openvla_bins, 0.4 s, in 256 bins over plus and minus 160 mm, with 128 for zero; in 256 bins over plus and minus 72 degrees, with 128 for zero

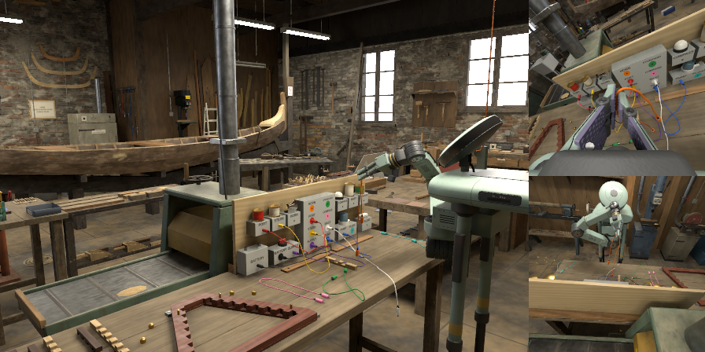R 420 -4 1744, -71 38 60, 71 29 64, 2. Base. Camera 698, -2 -99 -16

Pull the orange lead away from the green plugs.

129 128 129 128 128 128 0 128 128 128
